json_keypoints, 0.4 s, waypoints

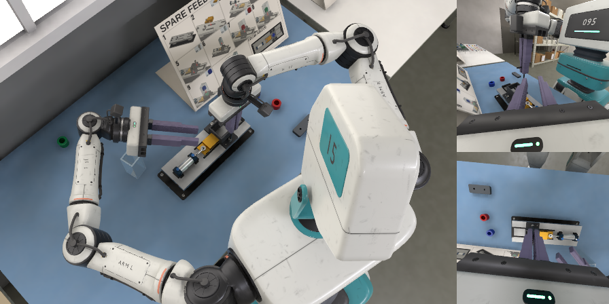R 399 -37 155, 0 0 -100, -18 98 0, 4. L 424 67 166, -52 -84 -17, -84 47 25, 30. Base. Camera 0 277 1197, 30 -24 -92, -53 -85 4
{"right": {"points": [399.4, -36.8, 275.3, 401.6, -48.7, 155.3, 397.2, -24.8, 155.3]}, "left": {"points": [486.0, 167.0, 186.5, 402.8, 78.3, 171.8, 444.6, 54.9, 159.3]}, "base": [0.0, 0.0, 0.000]}

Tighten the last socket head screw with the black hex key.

{"right": {"points": [401.7, -37.3, 267.7, 403.6, -47.3, 147.7, 399.9, -27.3, 147.7]}, "left": {"points": [486.2, 167.2, 186.7, 403.0, 78.5, 171.9, 444.9, 55.1, 159.5]}, "base": [-0.1, 0.0, 0.000]}
